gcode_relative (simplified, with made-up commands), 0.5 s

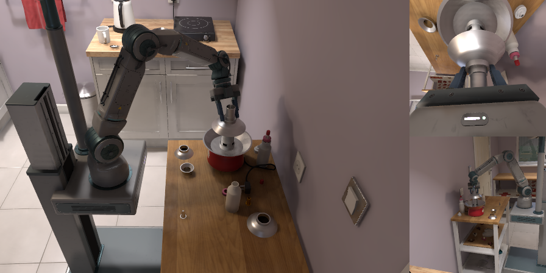R 524 161 237, 22 -54 -81, 92 39 0, 54. Base. Camera 383 -883 975, 3 78 -63, 100 -1 4

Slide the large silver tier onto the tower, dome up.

G91 G1 X0.3 Y0.2 Z-33.4 A0.0 B0.0 C0.0 S44.4
